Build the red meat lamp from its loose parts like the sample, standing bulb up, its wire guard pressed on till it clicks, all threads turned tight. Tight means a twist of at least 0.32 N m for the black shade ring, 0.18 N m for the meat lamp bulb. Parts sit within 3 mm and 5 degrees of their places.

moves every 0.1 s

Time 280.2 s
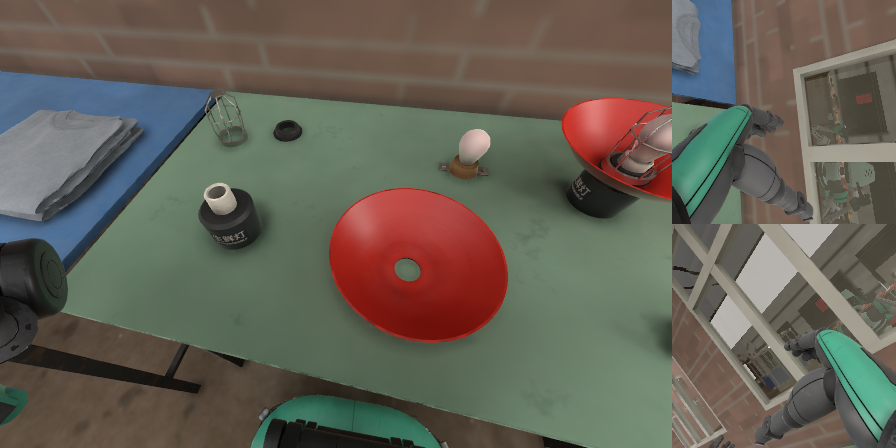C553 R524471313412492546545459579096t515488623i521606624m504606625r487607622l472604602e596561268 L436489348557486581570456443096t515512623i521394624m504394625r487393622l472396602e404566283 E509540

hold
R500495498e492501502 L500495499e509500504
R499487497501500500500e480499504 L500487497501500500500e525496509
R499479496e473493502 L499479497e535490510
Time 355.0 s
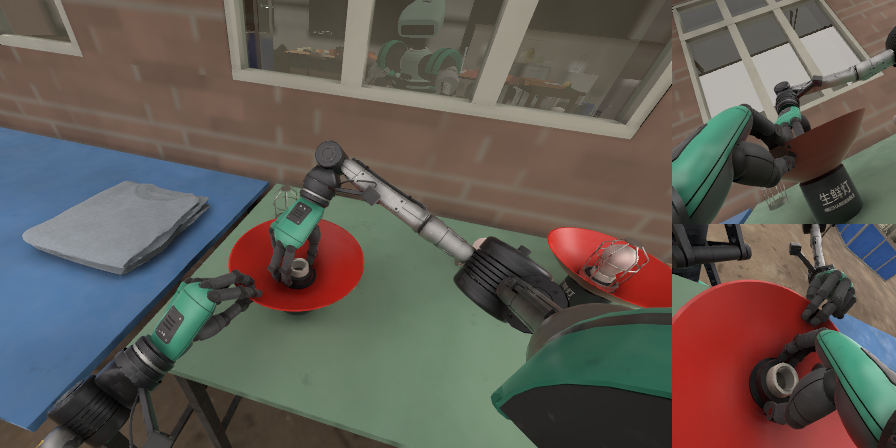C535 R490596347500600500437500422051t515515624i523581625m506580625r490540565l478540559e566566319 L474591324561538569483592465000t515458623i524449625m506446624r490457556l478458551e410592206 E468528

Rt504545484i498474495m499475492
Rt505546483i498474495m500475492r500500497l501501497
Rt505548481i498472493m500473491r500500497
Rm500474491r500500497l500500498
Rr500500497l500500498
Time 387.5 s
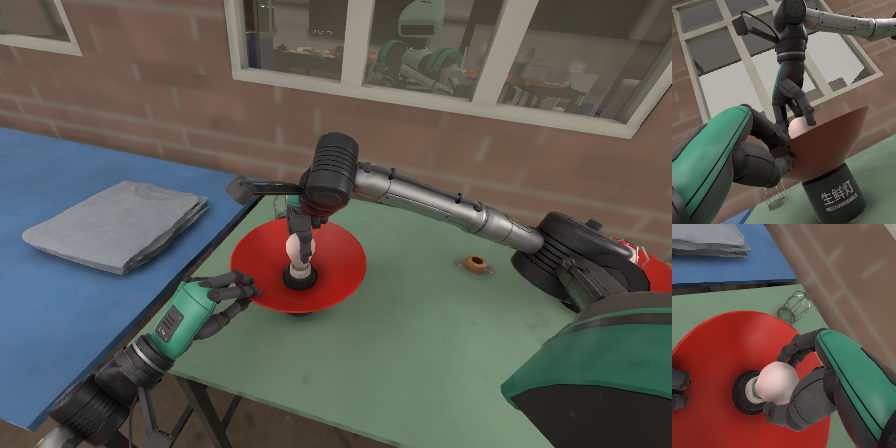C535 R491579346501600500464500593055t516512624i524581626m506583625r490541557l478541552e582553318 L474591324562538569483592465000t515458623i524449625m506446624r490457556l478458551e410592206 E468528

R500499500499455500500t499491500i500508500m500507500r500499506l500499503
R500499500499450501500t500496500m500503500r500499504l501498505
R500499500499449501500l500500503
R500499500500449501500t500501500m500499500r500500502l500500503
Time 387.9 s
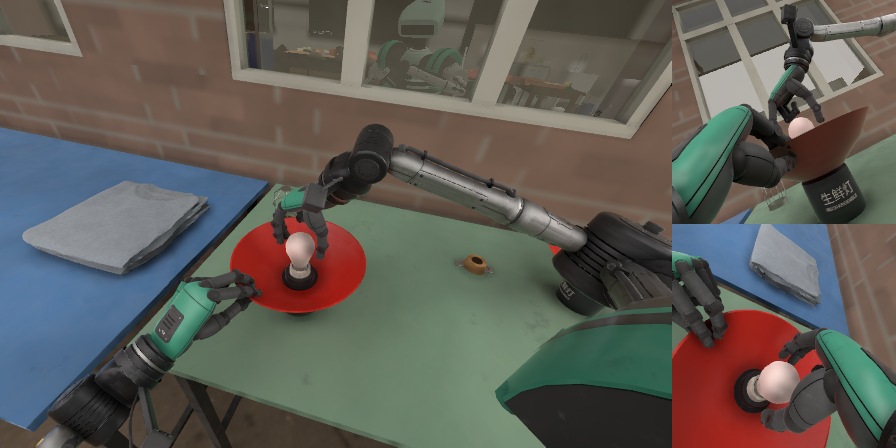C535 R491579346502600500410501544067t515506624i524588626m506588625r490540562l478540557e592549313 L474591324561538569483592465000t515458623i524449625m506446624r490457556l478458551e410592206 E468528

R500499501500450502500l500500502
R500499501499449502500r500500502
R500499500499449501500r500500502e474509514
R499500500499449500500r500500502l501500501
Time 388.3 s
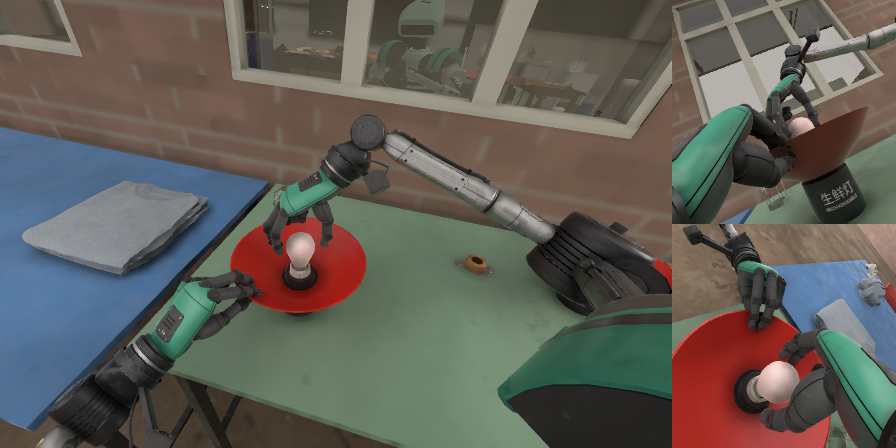C535 R492579346500600501405501470066t515506624i524588626m506587625r490540565l478540559e586552316 L474591324561538569483592465000t515458623i524449625m506446624r490457556l478458551e410592206 E468528

R499501500499450500500
R499501499499459500500l500499501
R500501499500470500500
R500500499500483499500
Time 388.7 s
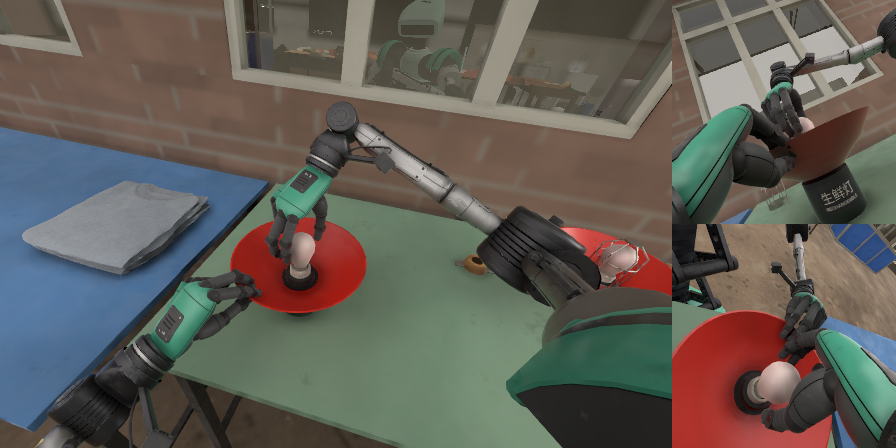C535 R492579346499600501432500426066t515506624i524588626m506587625r490540566l478539560e571554322 L474591324561538569483592465000t515458623i524449625m506446624r490457556l478458551e410592206 E468528

hold
R500499500
R500500500500500500500
R500500500
hold
Rt500503500i499499500m500498500
R500499500t500508500i499493500m500492500
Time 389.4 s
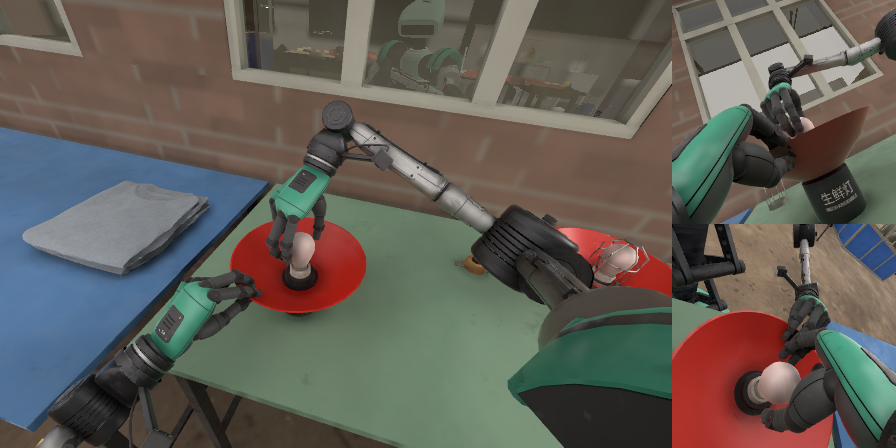C535 R492580346500600500436500423066t515507624i524588626m506587625r490540566l478539560e569554322 L474591324561538569483592465000t515458623i524449625m506446624r490457556l478458551e410592206 E468528

Rt500512500i500489500m500488500
R499499500t500512500i500489500m500488500
Rt500510500i500488500m500488500
Rt500503500i500499500m500498499
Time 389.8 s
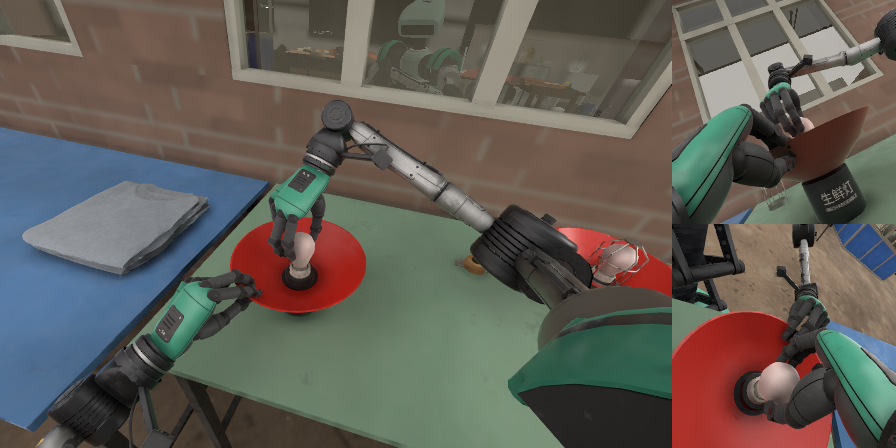C535 R491579346500600500436500423047t515516625i524577626m506578626r490540566l478539560e569554322 L474591324561538569483592465000t515458623i524449625m506446624r490457556l478458551e410592206 E468528

R500500501500502500500t501516497i499494498m500493497r500500498l501501498
R500501501500513500500t502528493i498489497m500488495r500500497
R500501500500526500500t502530492i498486497m500485495l501501497e525497493
R500501499500539500500t502531491i498483497m499482495r500500497
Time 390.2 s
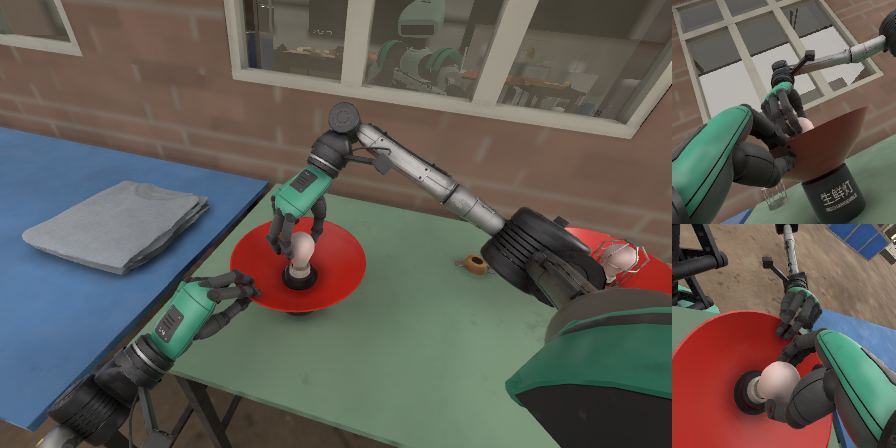C535 R491579346500600500422501437044t516518624i524577625m507578625r490540563l479540558e574554321 L474591324561538569483592465000t515458623i524449625m506446624r490457556l478458551e410592206 E468528

R500501500500550500500r500500497l500500498
R500501500501555500500r500500497l500500498
R500501500501555500500m500482495r500500497l500500498
R500501500500554500500
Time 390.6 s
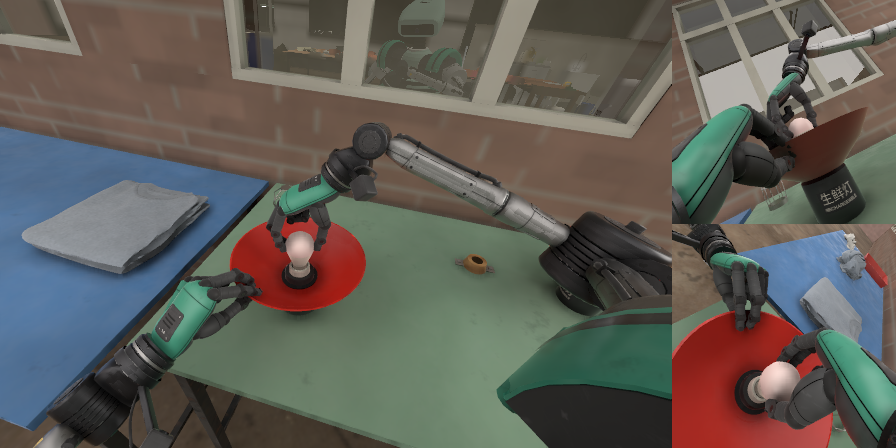C535 R491579346501600500401501510044t515518624i524576625m506577625r490540560l479540555e590550314 L474591324561538569483592465000t515458623i524449625m506446624r490457556l478458551e410592206 E468528

R500501500500554500500r500501497l500501498
R500502500501554499500
R500502500501555499500
R500501500501553499500r499501499l500501498e470510516
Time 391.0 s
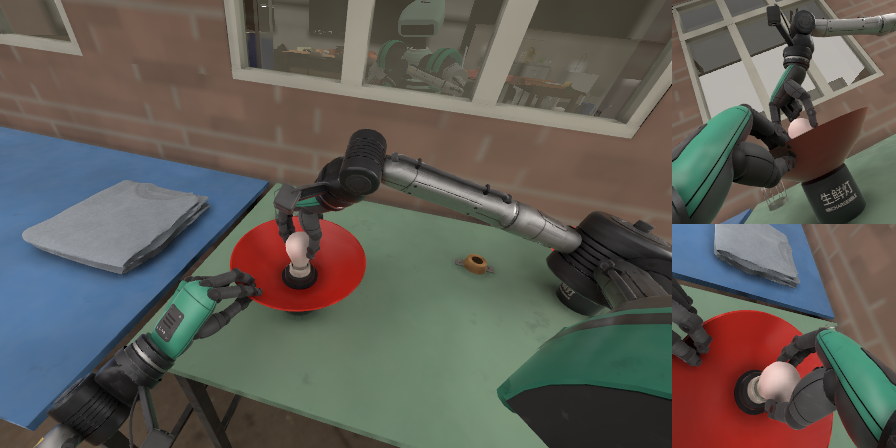C535 R491579346500600500439500579044t515518624i524576625m506577625r491541557l479541553e589550314 L474591324561538569483592465000t515458623i524449625m506446624r490457556l478458551e410592206 E468528

R500501500500548499500
R500501500500532499500
R500501499500513499500r500502499
hold
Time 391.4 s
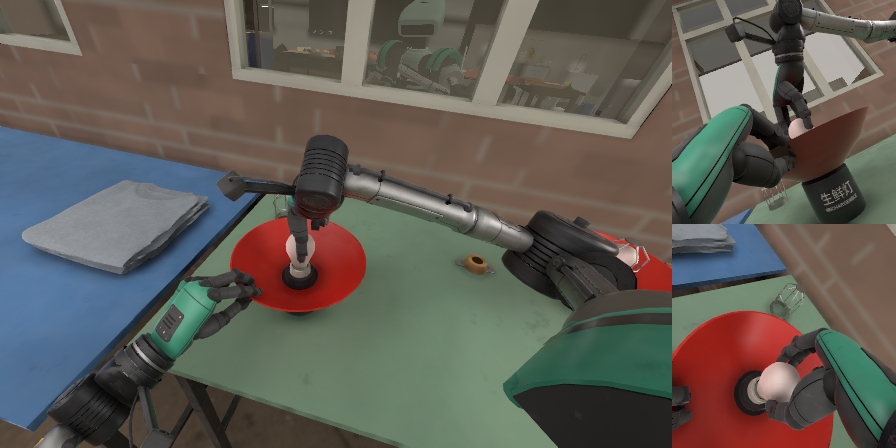C535 R491579346499600500483499598044t515517624i524576625m506577625r490542556l478542551e579553319 L474591324561538569483592465000t515458623i524449625m506446624r490457556l478458551e410592206 E468528

R501501500500500499500
hold
Rt502527493i499487498m499485496
R500500500t501512498i499495499m500494498
Rt500499500i500501500m500501500
R500499499
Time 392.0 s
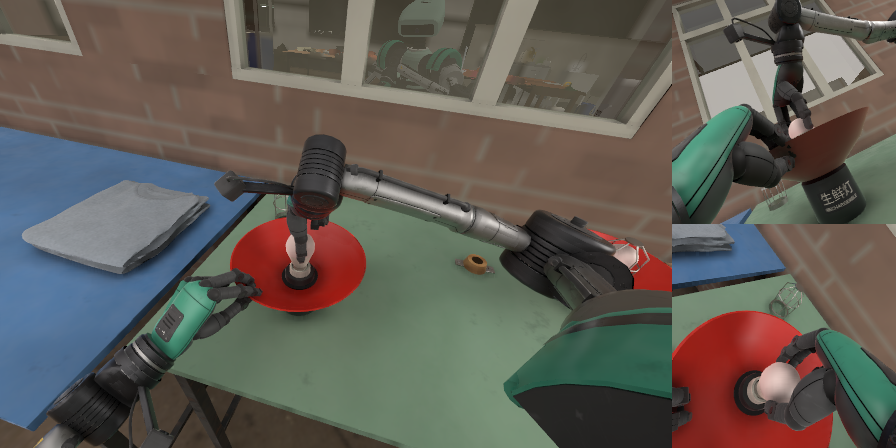C535 R491580346500600500483500599046t515516624i524577625m506577625r490543556l478542551e578553319 L474591324561538569483592465000t515458623i524449625m506446624r490457556l478458551e410592206 E468528

Rt500499500i500502500m500502500
R500498500500491500500t500499500i500502500m500502500
R501497500500480500500t500496500i500504500m500504500
R501497500499468500500t500490500i500509500m500509500r500499502l500499501
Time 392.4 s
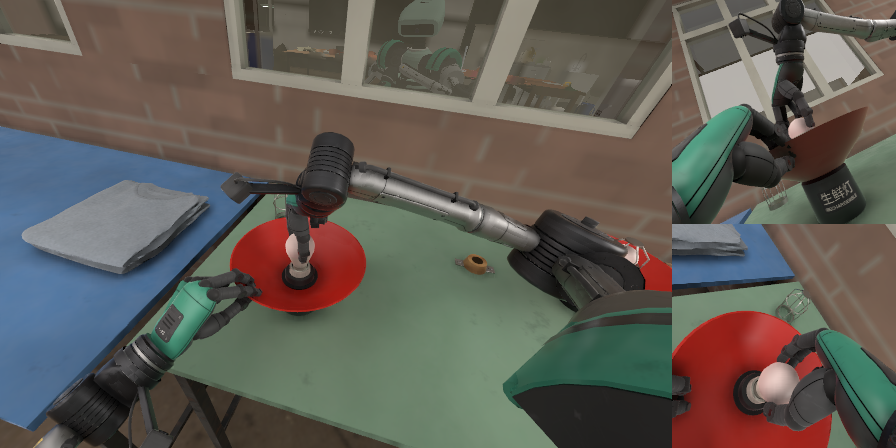C535 R491579346500600500469500595052t515513624i524580625m506580625r490543556l478542551e582552318 L474591324561538569483592465000t515458623i524449625m506446624r490457556l478458551e410592206 E468528

R501499500499457500500m500507500r500498506l501498505
R501500500499451501500t500495500r500498504l500499504
R501499500499449502500t500499500r500498506l501499506
R500498501499450502500t500501500r500499505
